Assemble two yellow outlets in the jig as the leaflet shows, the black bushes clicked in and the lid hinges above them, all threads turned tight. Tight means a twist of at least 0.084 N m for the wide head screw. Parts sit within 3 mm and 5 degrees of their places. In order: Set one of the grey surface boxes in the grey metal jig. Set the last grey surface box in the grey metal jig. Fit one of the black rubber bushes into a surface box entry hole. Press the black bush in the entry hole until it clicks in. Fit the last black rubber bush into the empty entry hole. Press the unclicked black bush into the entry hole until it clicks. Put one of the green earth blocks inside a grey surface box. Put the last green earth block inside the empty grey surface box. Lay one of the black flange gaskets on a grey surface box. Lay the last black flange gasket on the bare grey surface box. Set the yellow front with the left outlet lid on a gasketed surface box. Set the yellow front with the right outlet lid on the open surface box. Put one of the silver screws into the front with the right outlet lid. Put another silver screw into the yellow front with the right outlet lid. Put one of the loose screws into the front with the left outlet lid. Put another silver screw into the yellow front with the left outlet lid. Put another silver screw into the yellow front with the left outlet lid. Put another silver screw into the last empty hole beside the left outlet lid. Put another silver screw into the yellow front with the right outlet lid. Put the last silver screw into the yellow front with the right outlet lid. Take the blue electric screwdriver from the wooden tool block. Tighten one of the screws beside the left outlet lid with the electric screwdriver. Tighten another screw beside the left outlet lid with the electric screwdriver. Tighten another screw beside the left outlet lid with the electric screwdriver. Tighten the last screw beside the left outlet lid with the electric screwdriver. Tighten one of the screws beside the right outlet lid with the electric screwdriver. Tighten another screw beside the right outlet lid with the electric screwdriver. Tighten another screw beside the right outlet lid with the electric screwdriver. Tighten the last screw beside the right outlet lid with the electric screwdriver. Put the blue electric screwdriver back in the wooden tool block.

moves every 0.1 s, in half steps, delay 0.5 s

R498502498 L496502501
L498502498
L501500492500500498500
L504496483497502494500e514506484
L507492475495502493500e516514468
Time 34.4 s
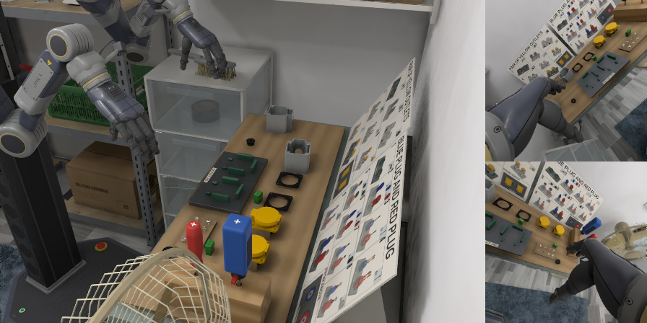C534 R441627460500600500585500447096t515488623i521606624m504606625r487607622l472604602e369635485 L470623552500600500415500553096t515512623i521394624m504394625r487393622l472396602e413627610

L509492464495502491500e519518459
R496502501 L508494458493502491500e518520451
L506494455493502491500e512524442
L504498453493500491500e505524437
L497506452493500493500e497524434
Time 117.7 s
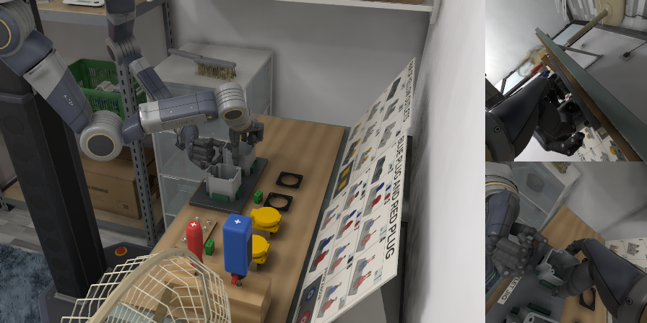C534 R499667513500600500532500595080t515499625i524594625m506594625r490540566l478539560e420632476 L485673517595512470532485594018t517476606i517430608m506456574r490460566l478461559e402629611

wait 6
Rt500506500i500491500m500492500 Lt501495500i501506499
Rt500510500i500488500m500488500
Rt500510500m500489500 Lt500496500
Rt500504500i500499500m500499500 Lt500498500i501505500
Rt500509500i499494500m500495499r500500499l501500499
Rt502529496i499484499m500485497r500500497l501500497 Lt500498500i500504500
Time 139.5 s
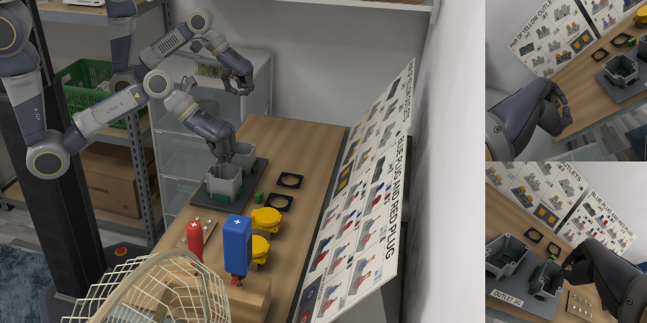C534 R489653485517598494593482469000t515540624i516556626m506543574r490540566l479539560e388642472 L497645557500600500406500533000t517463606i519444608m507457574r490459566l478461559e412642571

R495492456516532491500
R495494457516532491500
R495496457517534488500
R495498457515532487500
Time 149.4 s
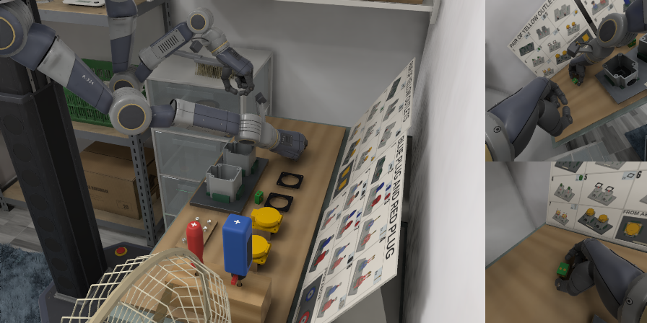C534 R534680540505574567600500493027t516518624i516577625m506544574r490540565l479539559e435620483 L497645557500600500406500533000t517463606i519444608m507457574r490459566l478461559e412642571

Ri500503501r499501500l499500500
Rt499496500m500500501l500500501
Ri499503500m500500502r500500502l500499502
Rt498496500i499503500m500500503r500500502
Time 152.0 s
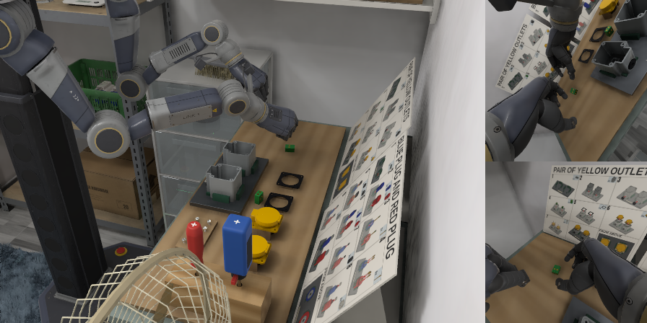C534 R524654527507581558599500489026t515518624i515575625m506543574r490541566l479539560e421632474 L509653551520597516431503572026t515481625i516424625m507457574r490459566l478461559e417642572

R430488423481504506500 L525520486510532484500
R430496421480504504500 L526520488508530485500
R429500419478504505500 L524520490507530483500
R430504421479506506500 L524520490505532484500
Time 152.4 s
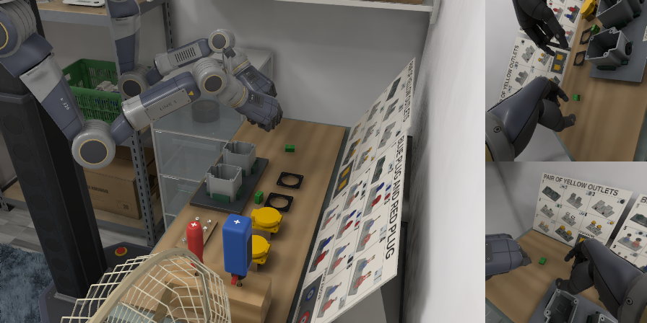C534 R511643511508588547599500484026t515518624i515575625m506543574r490541566l479539560e414636470 L516657549535592517450503586021t515478624i515429625m507457575r490460566l479461559e418642573

R432506421481506506500 L526520490505532484500
R432508421481504506500 L526520490503530482500
R432510421479504506500 L524522490503532482500
R432512421479506506500 L525524492500532481500
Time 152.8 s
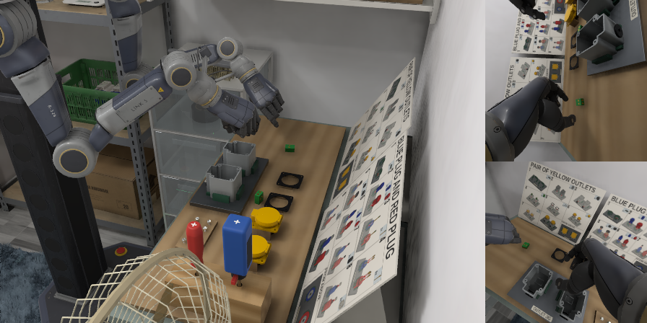C534 R496641493507594533598500479026t515518624i515575625m506543574r490541566l479539560e403640468 L523661546549586513472502596020t515478624i515428625m507457575r490459566l479461560e421642574

R432514422481506506500 L525526492501528483500
R433516424481506506500 L515530495501518489500
R438516429483504505500 L505530496501508496500
R452514446487504504500 L500522500499504498500
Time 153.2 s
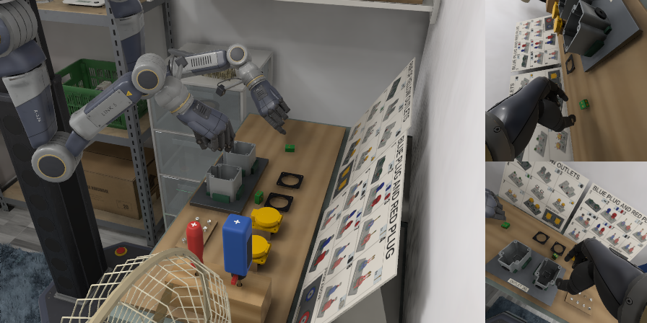C534 R481642475505598518597500474026t515518624i515575625m506543574r490541566l479539560e392642468 L529665543562579502496501600020t515478624i515428625m507457575r490459566l479461560e426642575

R469510466490502503500 L498512499
R484508482 L498506501
R491504490
R494502495498502501500
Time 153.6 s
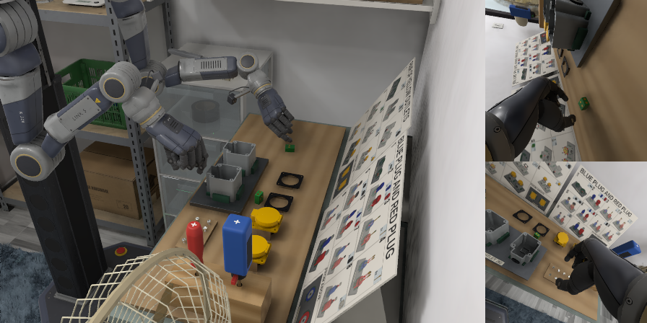C534 R465645456501600504595500469026t515518624i515575625m506543574r490541566l479539560e380642472 L533672541568573492511500599020t515478624i515428625m507457575r490459566l479461560e429641576

hold
hold
hold
L498518499
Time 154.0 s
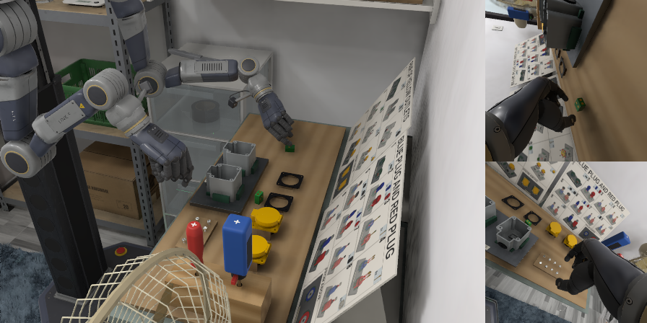C534 R461646452500600500595500468026t515518624i515575625m506543574r490541566l479539560e376642473 L533673541568573492512500599020t515478624i515428625m507457575r490459566l479461560e429641576

L497534497
L497536497
L498530499502500499500
L498518501
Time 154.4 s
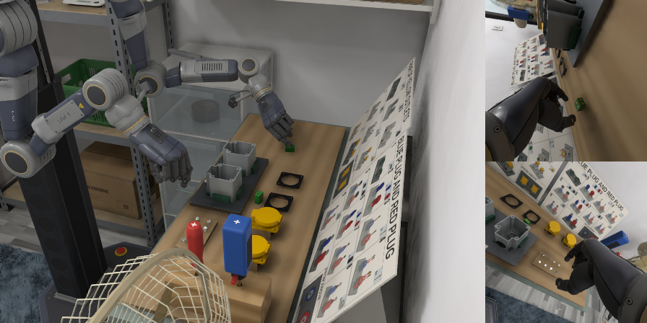C534 R461646452500600500595500468026t515518624i515575625m506543574r490541566l479539560e376642473 L533673541568573492512500599020t515478624i515428625m507457575r490459566l479461560e429641576

hold
hold
hold
Lt501491500i500507500
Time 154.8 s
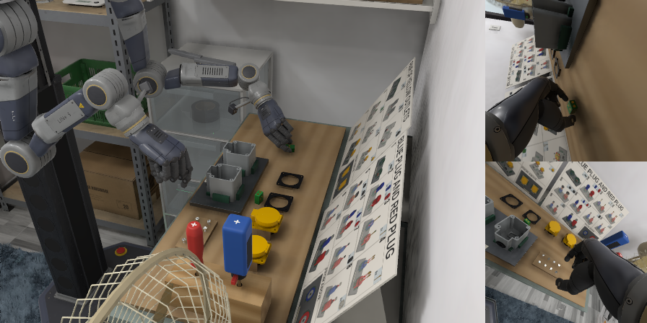C534 R462646452500600500595500468026t515518624i515575625m506543574r490541566l479539560e376642473 L533680541568573492512500599020t515478624i515428625m507457575r490459566l479461560e429641576

Lt501488500i501511500
Lt501488500i501512500
Lt501498499i501503499m499500499
Lt501496498i501505498m500500497r500500497l500500498
hold
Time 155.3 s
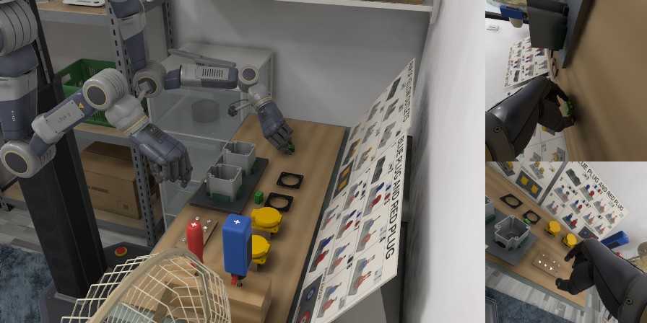C534 R461646452500600500595500468026t515518624i515575625m506543574r490541566l479539560e376642473 L533680541568573492512500599018t514476624i515429625m507457575r490459566l479461560e429641576

Lt501494499i501506499m500500497r500500497l500500497
R498502501 Lm500500497r500500497
Lm500500497l501500498
Lm500500497r500500497l501499498
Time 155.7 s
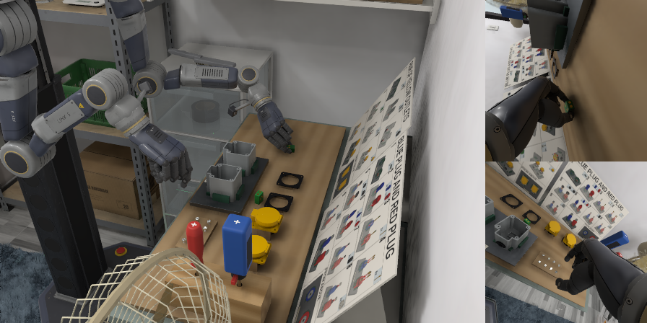C534 R461646452500600500595500468026t515518624i515575625m506543574r490541566l479539560e376642473 L533680541568573492512500599008t515469624i515435625m506457573r490459565l479461559e429641576

hold
Lm500499498r499499498l500499498
L499494502
L499476502
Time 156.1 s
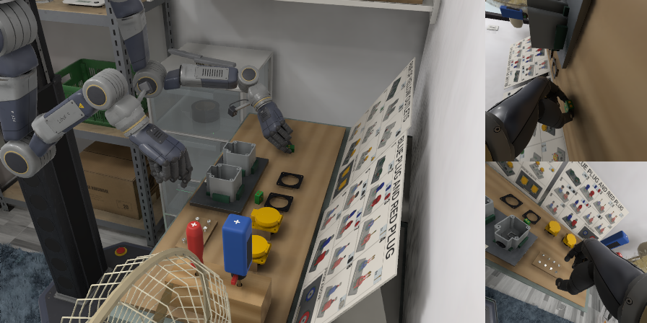C534 R461646452500600500595500468026t515518624i515575625m506543574r490541566l479539560e376642473 L533680541568573492512500599008t515468624i515435625m507457569r491460561l479461556e429641576

L500462500500498500500t500496499i500505499
L500458500499496504500r500500501
L498468501500492513500m500500501l500500501
L501484502499484523500i501505499
L501496502499480530500
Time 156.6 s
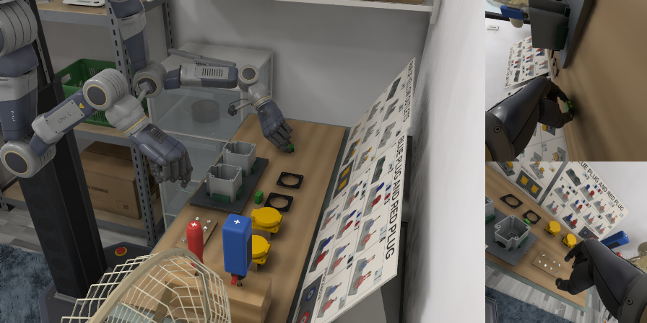C534 R462646452500600500595500468026t515518624i515575625m506543574r490541566l479539560e376642473 L533677541568573493511500599008t515469624i515435625m507456567r490459559l479459554e429641576

L501500502499480530500
L501500502499480530500
L501500502497480530500
L501500502495480531500
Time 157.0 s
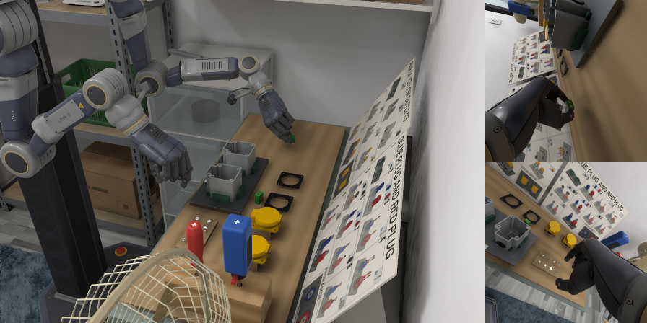C534 R461646452500600500595500468026t515518624i515575625m506543574r490541566l479539560e376642473 L533671541560580497504501600008t515469624i515435626m507456567r490459560l478459554e431640576

L499500504493480531500
L502500506490480530500
L501502504490480528500
L499502504488480529500
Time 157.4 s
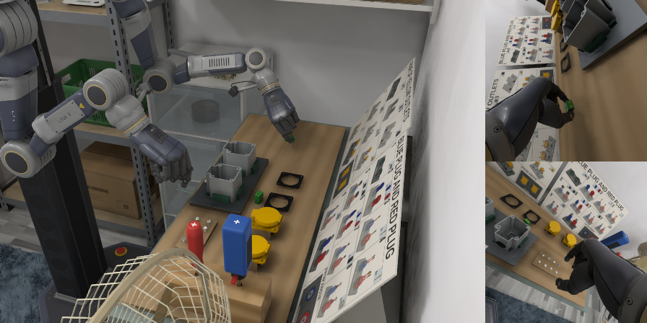C534 R462646452500600500595500468026t515518624i515575625m506543574r490541566l479539560e376642473 L533671542537593503487502599008t515469624i515435626m507456568r490459560l478459555e438639577

L499502504488482529500
L502502506487482527500
L502502506487480527500
L500502506488480529500
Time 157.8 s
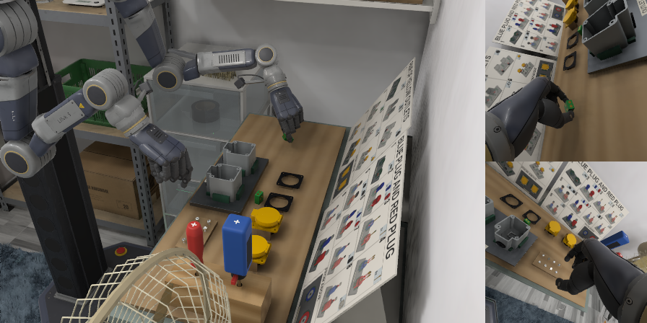C534 R462646452500600500595500468026t515518624i515575625m506543574r490541566l479539560e376642473 L532672543517599501473503596008t515469624i515435626m507456568r490459560l478459555e445636578

L500502506488480529500
L500504506487480527500
L502504506487480527500
L500504506485482527500
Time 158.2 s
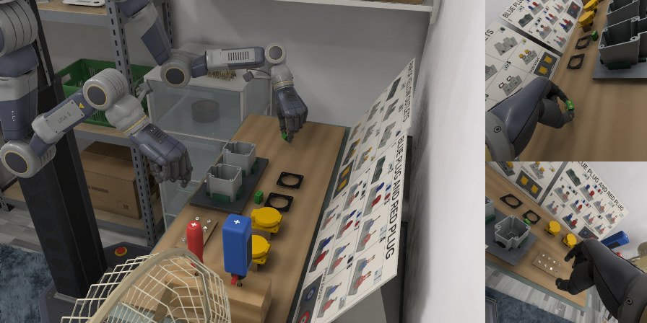C534 R462646452500600500595500468026t515518624i515575625m506543574r490541566l479539560e376642473 L532672544495600492458505591008t515469624i515435626m507456568r490459560l478459555e451633578

L500504506483482526500
L499504509482480524500
L499504509482480522500
L498506507480480523500
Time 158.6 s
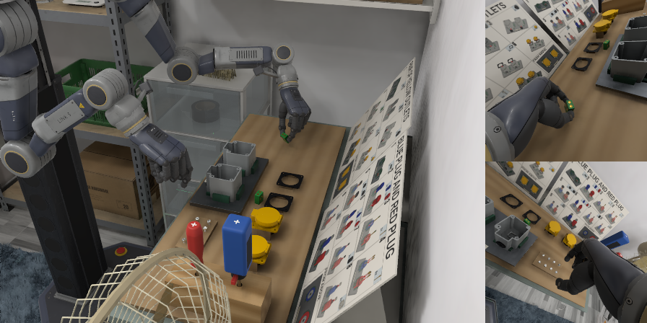C534 R462646452500600500595500468026t515518624i515575625m506543574r490541566l479539560e376642473 L532673545476595481444502582008t515469624i515435626m507456568r490459560l478459555e455631578

L498506507479480521500
L498512507479480519500
L496522507481482519500
L497528505488486514500
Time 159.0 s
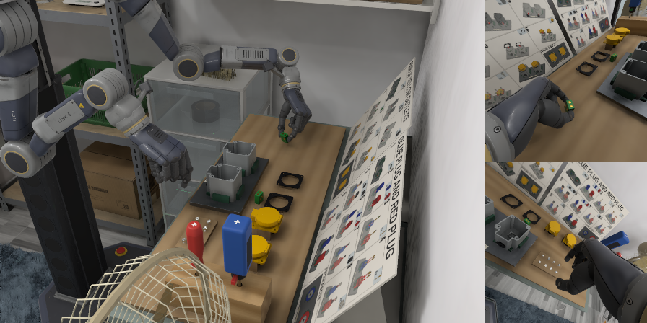C534 R462646452500600500595500468026t515518624i515575625m506543574r490541566l479539560e376642473 L531673546462585463432501573008t515469624i515435626m507456568r490459560l478459555e458629579

L499530502494494506500
L498524501
L498512501
hold
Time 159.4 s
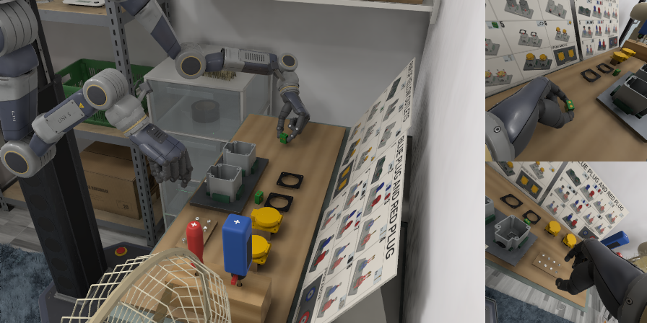C534 R462646452500600500595500468026t515518624i515575625m506543574r490541566l479539560e376642473 L531675547456571445421500562008t515469624i515435626m507456568r490459560l478459555e460628580

L498506499
hold
hold
Lt499495499i500506499
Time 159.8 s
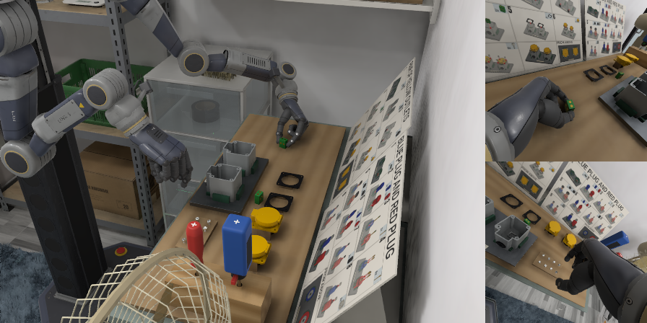C534 R461646452500600500595500468026t515518624i515575625m506543574r490541566l479539560e376642473 L531679547456568441420500560008t515469624i516436626m507456568r490459560l478459555e461626581

Lm500500499r500500499l501500499
hold
Li501506498r500499499
Lt500497499i501503499
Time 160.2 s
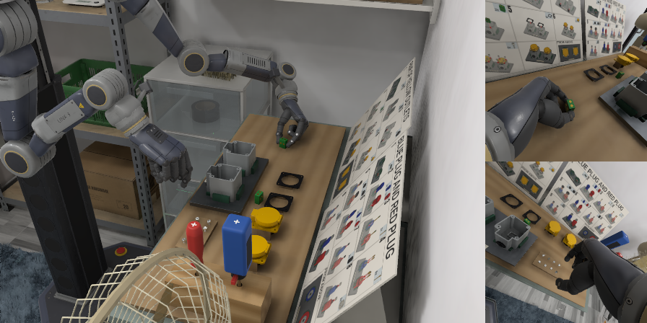C534 R461646452500600500595500468026t515518624i515575625m506543574r490541566l479539560e376642473 L531679547456568441420500560008t516469624i516436626m507456568r490459560l478459555e462626581

Lt500499500i500499500m500500501r500500501l500500501
Lt500501500i500498500
Lt500503500i500497500
Lt500504500i500496500
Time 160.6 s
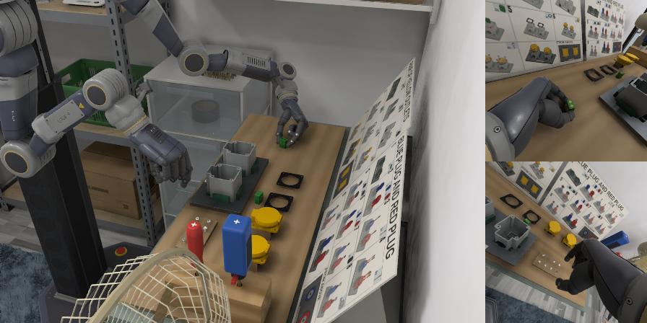C534 R461646452500600500595500468026t515518624i515575625m506543574r490541566l479539560e376642473 L531679547456568441420500560008t516469624i515436626m507456567r490459559l479459554e462626581

Lt500507500i500494500m500500502r500500501l500501501
Lr500501503l500500502
Li499498500m500501505r500502503l500500502
Lr500501503l500500502
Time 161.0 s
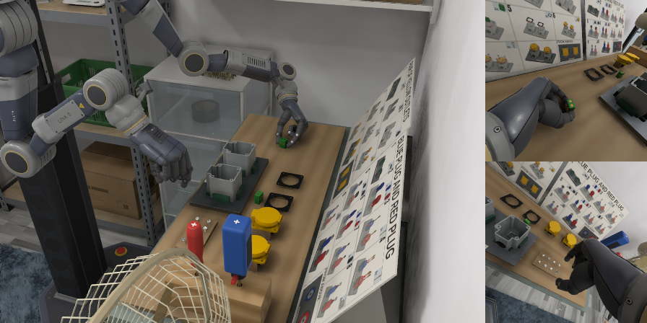C534 R462646452500600500595500468026t515518624i515575625m506543574r490541566l479539560e376642473 L531680547456568442420499560012t516471625i516433625m507456568r490459560l478459555e461626581

Lm499500504r500500502
Lt499501500r500500502l500500501
Lr500500502l500500501
hold
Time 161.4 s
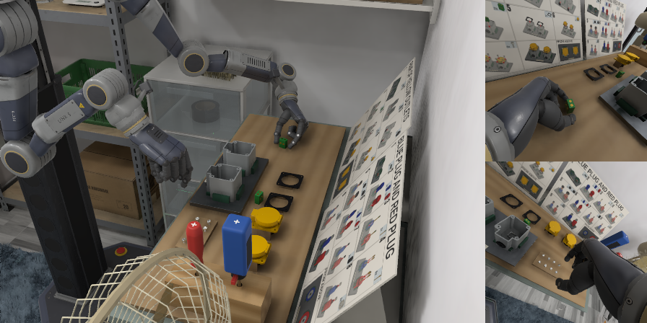C534 R462646452500600500595500468026t515518624i515575625m506543574r490541566l479539560e376642473 L531680547456568442420499560020t516477625i515428626m507456570r490460563l478460556e461626581

Ll501501502
hold
Ll501501501
hold
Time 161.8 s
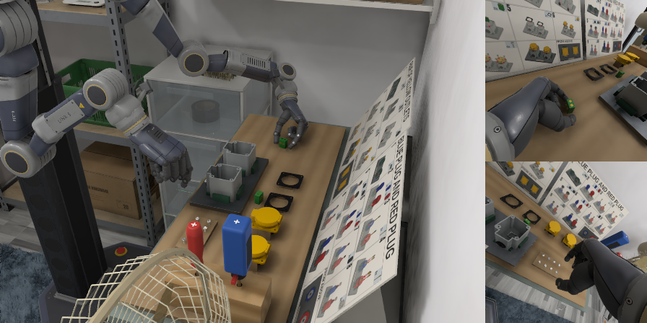C534 R462646452500600500595500468026t515518624i515575625m506543574r490541566l479539560e376642473 L531680547456568442420499560021t515478625i515428626m506456574r490460565l478460558e461626581

hold
hold
hold
hold
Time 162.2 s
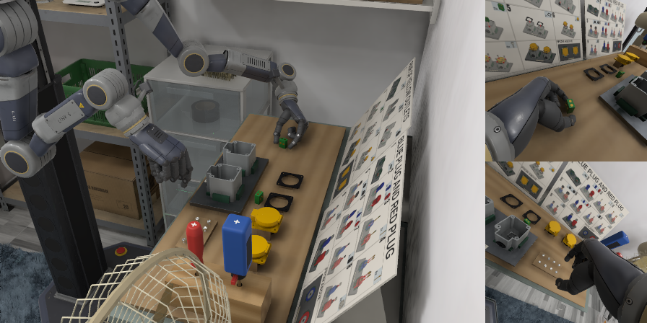C534 R462646452500600500595500468026t515518624i515575625m506543574r490541566l479539560e376642473 L531680547456568442420499560021t515478625i515428626m506456574r490460566l479461560e461626581

hold
L498482501t501496499i501504499
L498464501t501490498i501510498m500500498r500499498l500500498
L498452499t500496499i500505499m501500500r500499500l500500499e487508506
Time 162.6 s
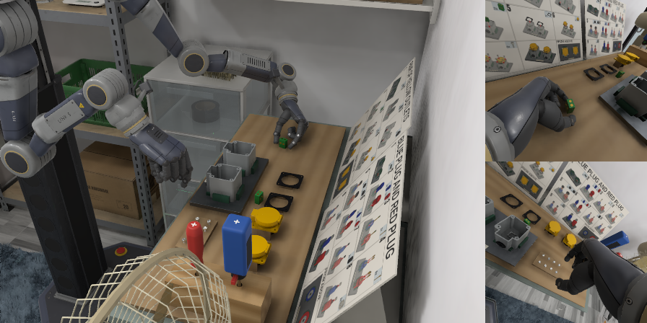C534 R462646452500600500595500468026t515518624i515575625m506543574r490541566l479539560e376642473 L531680547456568442420499560021t515478625i515428626m506456574r490460566l479461560e461626581

L499442498500498500500t501490498i501510498m500500498r500499498l500500498
L498430501502496499500t499504501i499496501m500500501r500500501l500500501
L496426501506490498500
L496444499510480499500m500500502
L495466497514472498500
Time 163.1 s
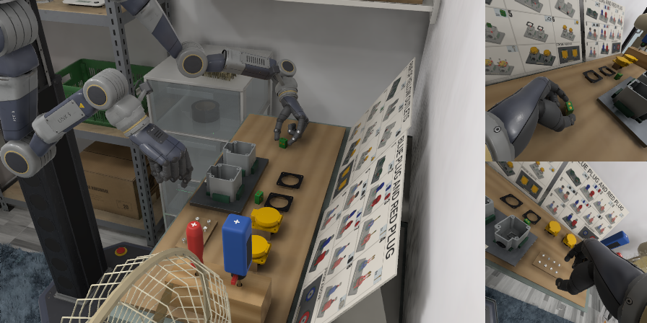C534 R462646452500600500595500468026t515518624i515575625m506543574r490541566l479539560e376642473 L531674547456568442420499560012t516472623i516434624m506456573r490460565l479461559e459628581

L495482497517468495500i500499500
L495492497517468495500t500501500
L495496497517468495500
L495498497517468495500
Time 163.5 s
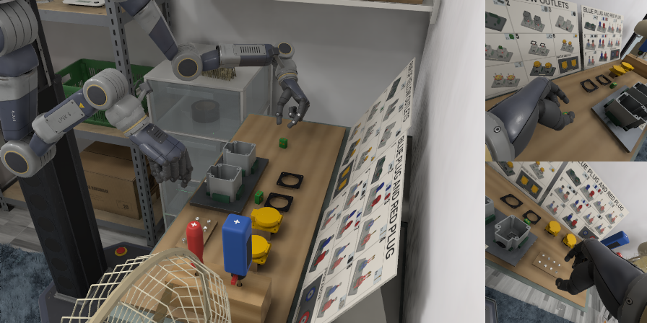C534 R462646452500600500595500468026t515518624i515575625m506543574r490541566l479539560e376642473 L531659547461571442416498555014t515474624i515432625m506456574r490460566l479461559e453632580

L493500498517468495500
L493502496518468497500
L494502495520468496500
L495500497519468494500
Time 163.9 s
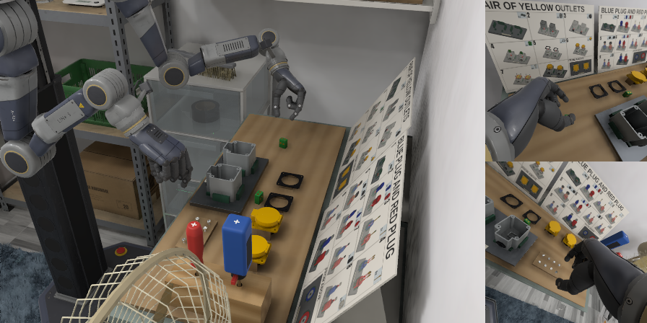C534 R461646452500600500595500468026t515518624i515575625m506543574r490541566l479539560e376642473 L531656547477579444405495532017t515475624i515431625m506456574r490460566l479461559e443637577

L495500497517468495500
L494500495517468495500
L494500495518468497500
L497502497518468497500
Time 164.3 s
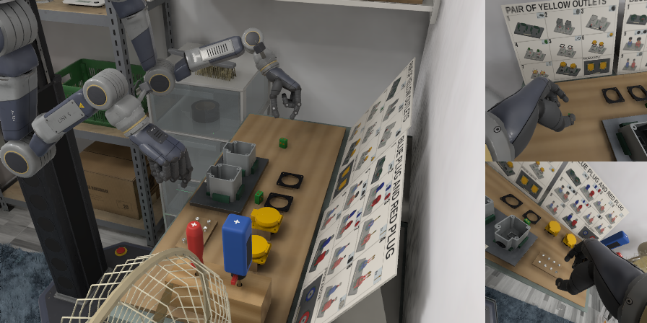C534 R461646452500600500595500468026t515518624i515575625m506543574r490541566l479539560e376642473 L530656546493587451400496507017t515476624i515431625m506456574r490460566l479461559e434640574

L497502497517468495500
L497502497520468496500
L496504495518468499500
L497504497518466499500
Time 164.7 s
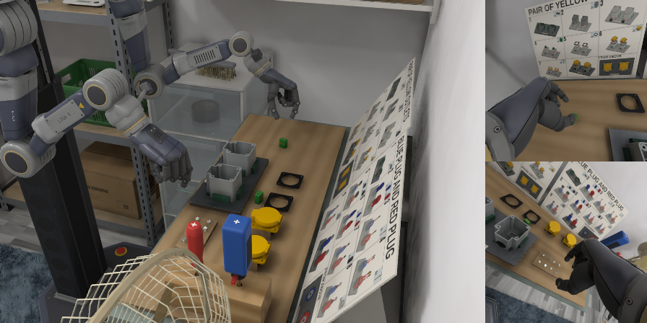C534 R461646452500600500595500468026t515518624i515575625m506543574r490541566l479539560e376642473 L530656546507593464402501482017t515476624i515431625m506456574r490460566l479461559e429641572

L497508497519466500500
L499510496518466503500
L499512496516466505500
L499514496515468508500
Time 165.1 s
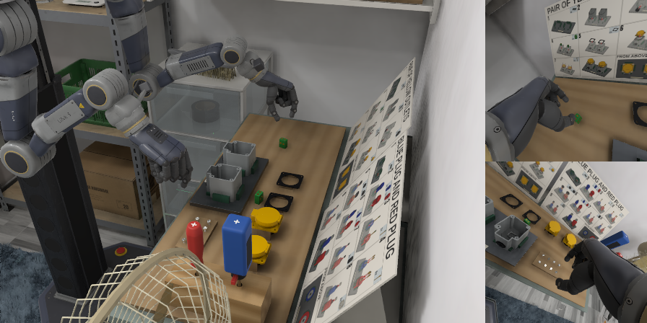C534 R461646452500600500595500468026t515518624i515575625m506543574r490541566l479539560e376642473 L530656545518597482410508456017t515476624i515431625m506456574r490460566l479461559e429641570

L499520496515468508500
L499526498513470509500
L499532498508480506500
L500534500505490503500
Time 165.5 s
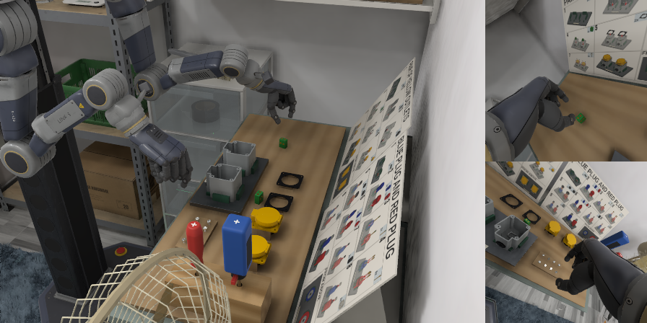C534 R461646452500600500595500468026t515518624i515575625m506543574r490541566l479539560e376642473 L530658545519598498422514438017t515476624i515431625m506456574r490460566l479461559e436639567

L498524501
L498512501
L498506501
L498504501
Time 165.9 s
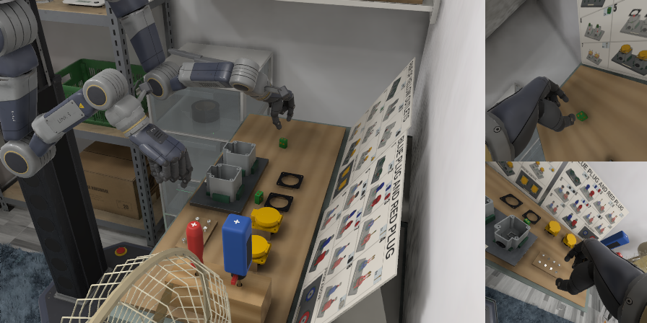C534 R462646452500600500595500468026t515518624i515575625m506543574r490541566l479539560e376642473 L530662545512599512438517424017t515476624i515431625m506456574r490460566l479461559e444636562

hold
hold
hold
hold
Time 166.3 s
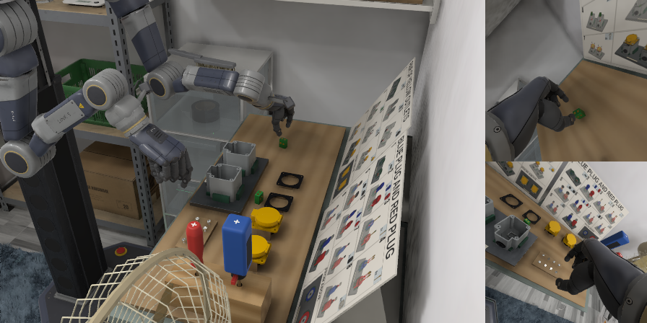C534 R461646452500600500595500468026t515518624i515575625m506543574r490541566l479539560e376642473 L530667545511598514439518422017t515476624i515431625m506456574r490460566l479461559e444636562

hold
L499500502
hold
hold
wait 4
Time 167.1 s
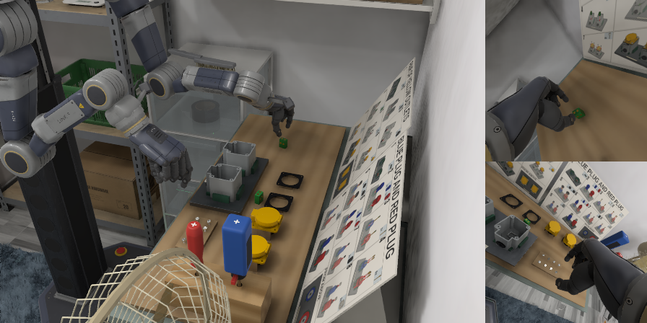C534 R461646452500600500595500468026t515518624i515575625m506543574r490541566l479539560e376642473 L530667545511598514439517422017t515476624i515431625m506456574r490460566l479461559e444636562

L498514501
L498524501
L499528502500498500500
L501528502
L499528502
L498524501
L498514501
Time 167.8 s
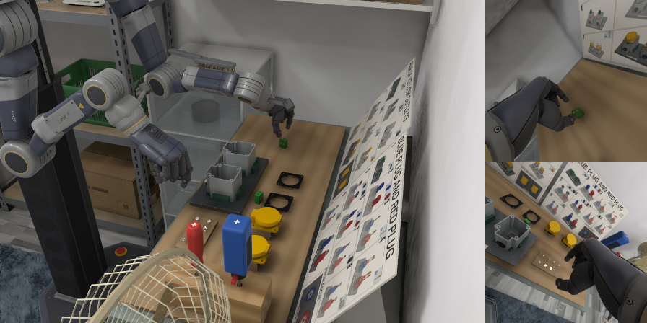C534 R461646452500600500595500468026t515518624i515575625m506543574r490541566l479539560e376642473 L530670545511598514439517422017t515476624i515431625m506456574r490460566l479461559e443637562

hold
hold
hold
Lt500496500i500504500
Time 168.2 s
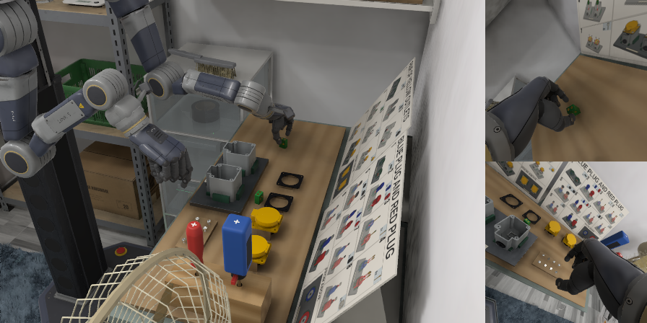C534 R461646452500600500595500468026t515518624i515575625m506543574r490541566l479539560e376642473 L530675546510598514440517422017t515476624i515431625m506456574r490460566l479461559e443637562

hold
Lt500496500i500504500
Lt500496500i500504500
Li500504500
Lt500497500i500504500
Lt500497500i500505500
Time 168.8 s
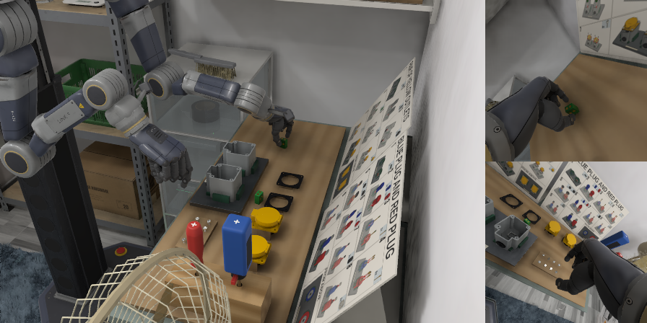C534 R461646452500600500595500468026t515518624i515575625m506543574r490541566l479539560e376642473 L530676546510598514440517422014t515474624i515433625m506456574r490460566l479461559e443637562

Lt500496500i500505500
Lt500496500i501505500
Lt500499499i500502499
Lt501495498i501506497m500500498r500500498l500500499
